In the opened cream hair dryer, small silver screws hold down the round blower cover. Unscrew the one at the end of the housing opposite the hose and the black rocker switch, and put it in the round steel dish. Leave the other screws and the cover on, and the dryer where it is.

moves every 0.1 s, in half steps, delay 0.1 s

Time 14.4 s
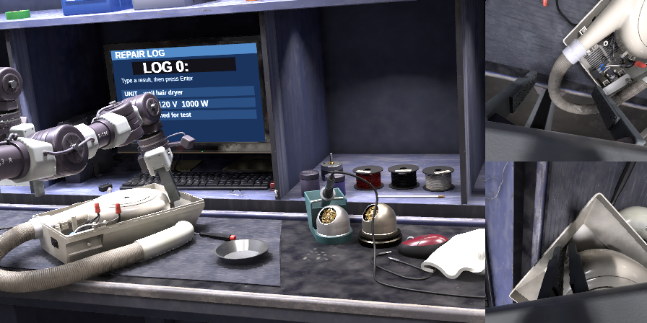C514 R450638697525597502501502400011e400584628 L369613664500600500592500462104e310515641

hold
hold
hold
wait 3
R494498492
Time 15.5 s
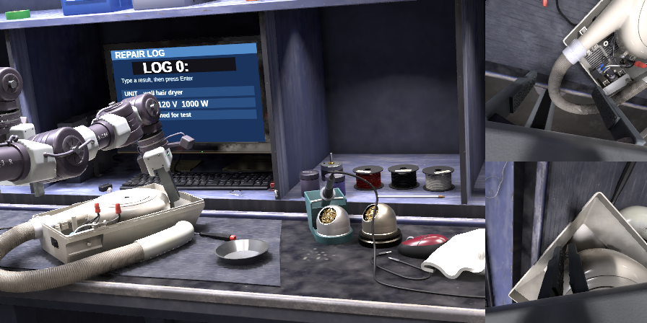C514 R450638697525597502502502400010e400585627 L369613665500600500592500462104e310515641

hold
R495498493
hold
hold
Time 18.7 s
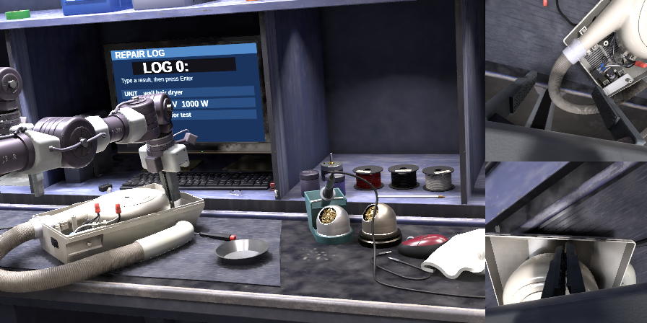C514 R448638699510599512578500438006e406579625 L369613664500600500592500462104e310515641

hold
R492498492501512497500
R497496493503542497500
R500496489503570497500
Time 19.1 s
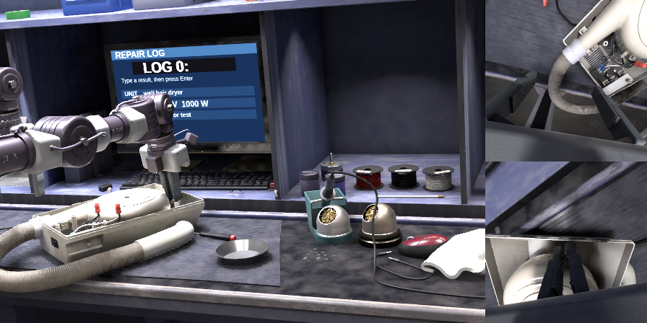C514 R449638699510599512577500436011e406579625 L369613665500600500592500462104e310515641

R500496489505584496500
R497496488505586491500
R496496486506584489500
R497496488506572489500
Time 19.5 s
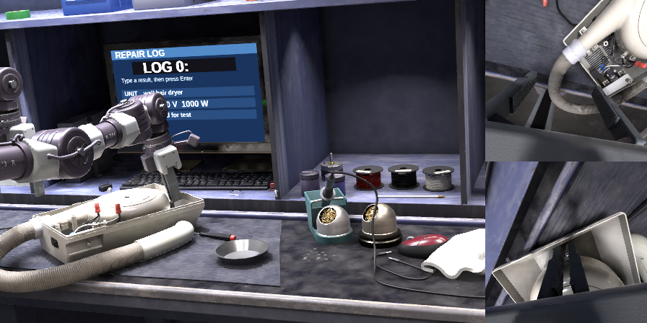C514 R450638698518598507534501406011e402585626 L369613665500600500592500462104e310515641

R498496490503542492500
hold
hold
hold
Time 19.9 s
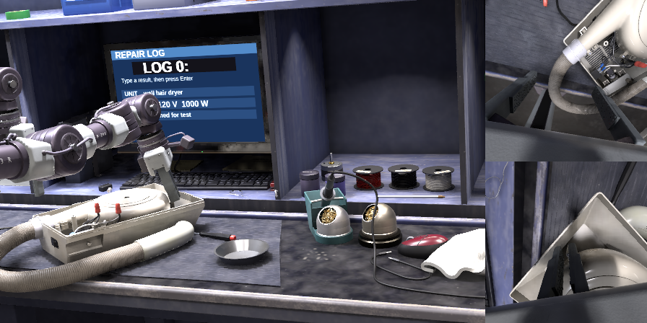C514 R450638697525597503501502400011e399584628 L369613665500600500592500462104e310515641

hold
hold
R492498492
hold
hold
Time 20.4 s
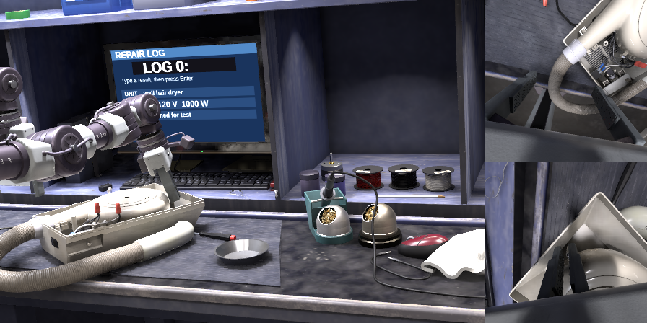C514 R450638697525597503502502400011e399584628 L369613665500600500592500462104e310515641

R494498492
hold
hold
R495498493500500500489
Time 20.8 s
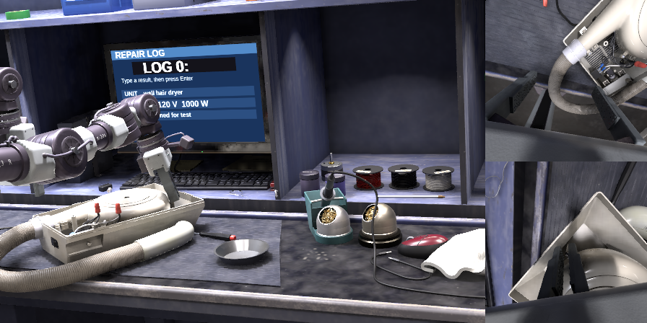C514 R450638697525597503502502400011e399586628 L369613665500600500592500462104e310515641

hold
hold
hold
hold
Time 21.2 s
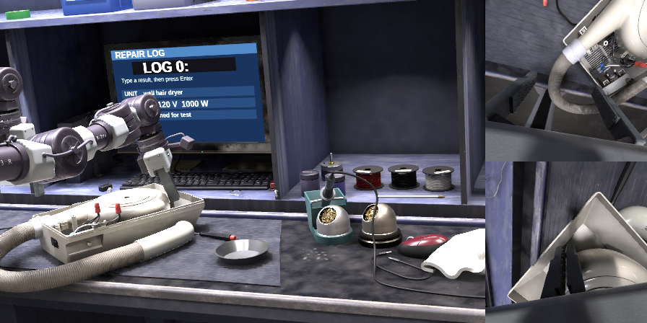C514 R450638697525597502502502400006e399585628 L369613664500600500592500462104e310515641

hold
hold
R493496499499474503500
R492496501497442508500
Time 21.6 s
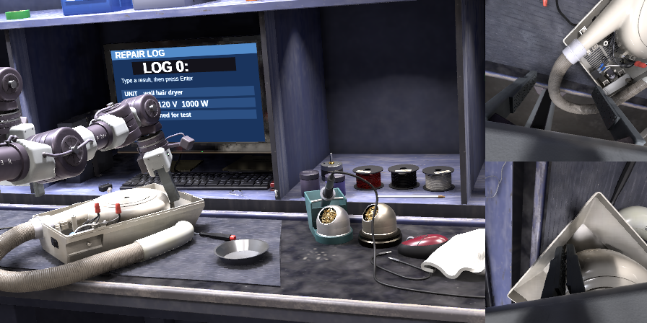C514 R450638697525597502503502400005e399585628 L369613664500600500592500462104e310515641

R492498501494420511500
R492498501495414509500
R489496500496412506500
R489496500497414503500
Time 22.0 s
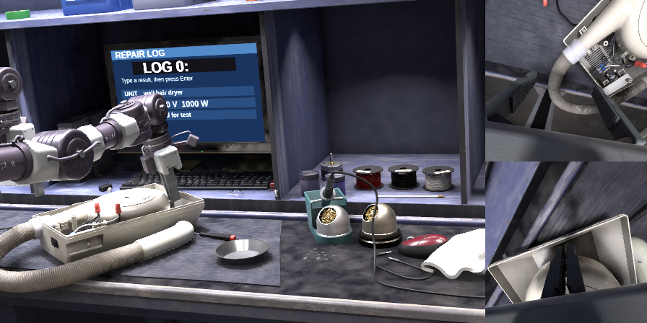C514 R449638698515598510553500415005e403585626 L369613665500600500592500462104e310515641

R490496498499440503500
R494496496500472500500
hold
R495496493
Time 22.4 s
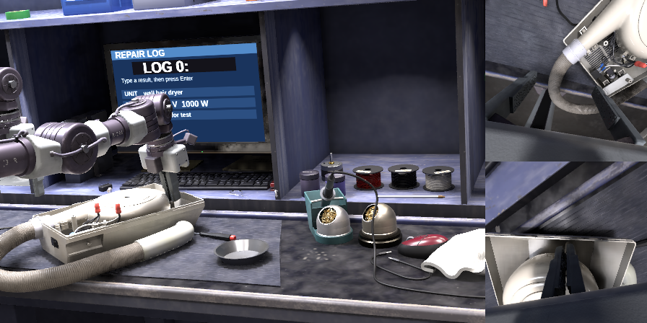C514 R448638699510599513579500438005e406581625 L369613664500600500592500462104e310515641

hold
hold
hold
R495496493500500500510
